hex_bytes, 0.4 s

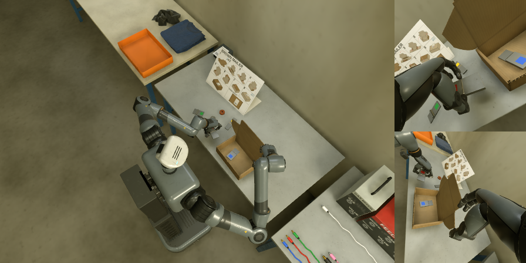R 306 1272 514, 1 100 0, 9 0 100, 62, tips 17 7 124, 27 86 125, 6 86 125, -16 86 121. L 57 1523 816, 0 100 0, -82 0 -57, 26, tips 17 -14 111, 26 -68 110, 6 -45 64, -14 -43 57. Base. Camera 2438, -3 88 47, 100 3 0

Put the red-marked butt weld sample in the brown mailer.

8008008008008008005AD800800800800800800800800800800800800D266FD7BD805803E5CE03800800800800800800800800800800800800800800800
